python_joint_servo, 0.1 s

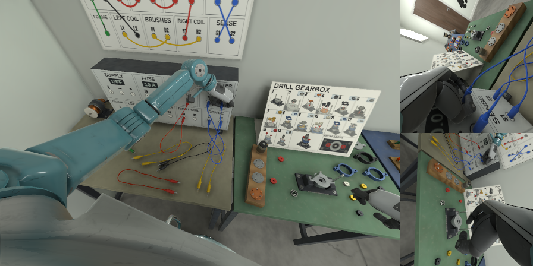R joints -8 30 25 129 52 -83 -51, 374 -372 163, 30 -26 -92, 66 75 0, 11, tips 18 28 106, 17 66 108, 6 43 74. L joints 56 16 -34 66 60 -70 -68, 623 122 182, 39 5 -92, -13 99 0, 1, tips 20 -35 106, 19 -57 107, 6 -45 63. Torso joints 407. Base. Head 21 51. Camera 107 27 619, 59 23 -77, 36 -93 0
right.servo_j([-0.143, 0.517, 0.435, 2.258, 0.913, -1.444, -0.898])
right.gripper.move(0.011)
right.move_thumb(0.018, 0.028, 0.106)
right.move_index(0.017, 0.066, 0.108)
right.move_middle(0.006, 0.043, 0.074)
left.servo_j([0.983, 0.284, -0.594, 1.154, 1.049, -1.218, -1.187])
left.gripper.move(0.001)
left.move_thumb(0.020, -0.035, 0.106)
left.move_index(0.019, -0.057, 0.107)
left.move_middle(0.006, -0.045, 0.063)
torso.move(0.407)
base.move(0.000, 0.000, 0.000)
head.move(0.370, 0.882)

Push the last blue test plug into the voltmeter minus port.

right.servo_j([-0.135, 0.519, 0.426, 2.251, 0.909, -1.445, -0.896])
right.move_thumb(0.018, 0.028, 0.107)
right.move_index(0.017, 0.066, 0.107)
right.move_middle(0.006, 0.043, 0.073)
left.servo_j([1.022, 0.265, -0.590, 1.062, 1.071, -1.208, -1.264])
left.gripper.move(0.000)
left.move_thumb(0.021, -0.060, 0.089)
left.move_index(0.024, -0.034, 0.089)
